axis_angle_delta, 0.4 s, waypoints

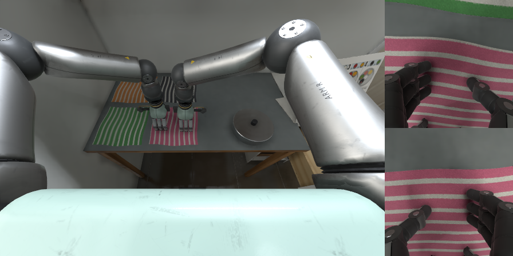R 512 32 798, 0 0 -100, -100 0 0, 55, tips 0 -37 145, 23 35 146, 0 36 146, -23 36 146. L 518 161 798, -1 0 -100, 100 1 -1, 55, tips 0 37 145, 23 -35 146, 0 -35 146, -23 -36 147. Base. Head 0 58. Camera 123 1 1376, 53 0 -85, 0 -100 0

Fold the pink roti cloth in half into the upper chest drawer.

right position: 0.0 0.0 -0.2; rotation: 0.11 -0.99 0.00 0.8; gripper: 3.4; thumb: 0.0 0.7 0.0; index: 0.0 -0.6 0.0; middle: 0.0 -0.6 0.0; ring: 0.0 -0.6 0.0
left position: 0.0 0.1 -0.3; rotation: 0.98 -0.18 0.05 0.2; gripper: 3.6; thumb: 0.0 -0.5 0.0; index: 0.0 0.6 0.0; middle: 0.0 0.6 0.0; ring: 0.0 0.5 0.0
base: 0.0 0.0 0.0
head: 0.1 0.0
